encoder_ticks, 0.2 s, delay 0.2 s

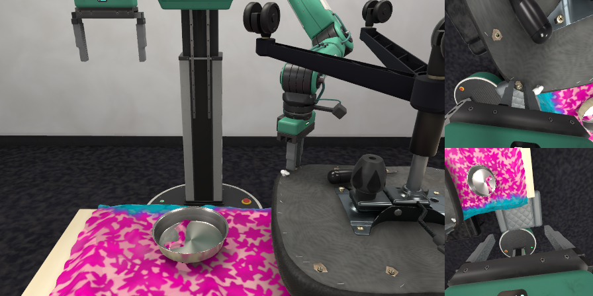R joints 75 29 -76 87 77 -95 56, 645 -132 347, 0 0 -100, 0 -100 0, 110. L joints 34 28 -42 76 41 -88 -97, 619 269 87, 0 1 -100, 83 -56 0, 22. Torso joints 805. Camera 1384 100 465, -91 -1 -41, -1 100 0
2902,2379,1179,3043,2919,962,2686,110,2429,2366,1572,2917,2511,1041,947,22,805

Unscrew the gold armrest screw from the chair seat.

2902,2380,1179,3043,2919,962,2686,110,2482,2411,1460,2917,2593,1091,445,8,805
